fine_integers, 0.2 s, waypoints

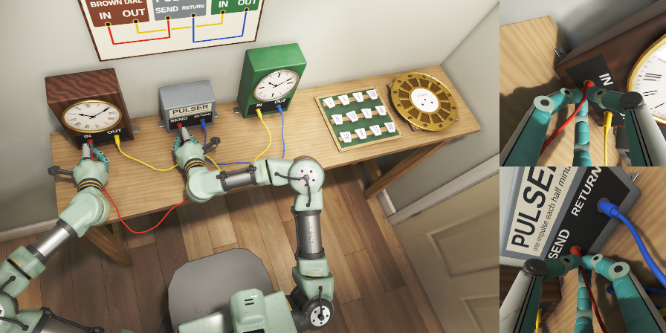R 640 2 46, 93 2 -36, -36 0 -93, 0, tips 0 -12 144, 5 2 146, -4 6 146. L 645 275 46, 92 -3 -38, 38 -1 93, 4, tips 0 14 145, 5 -5 146, -6 -5 146. Base. Camera 87 99 995, 37 -26 -89, -30 -94 14
63984,236,4617,-14795,14642,-9987,0,0,-1179,14446,475,238,14569,-370,570,14586,64500,27509,4630,15103,14578,9770,368,0,1413,14548,529,-533,14584,-581,-534,14612,0,0,0

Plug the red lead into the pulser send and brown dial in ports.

63852,279,4688,-14835,14703,-9908,6854,0,-4292,14626,3729,2150,14609,-3834,2237,14639,64414,27525,4699,15112,14623,9753,6840,0,4319,14652,3772,-2171,14651,-3808,-2185,14687,-6,0,-1
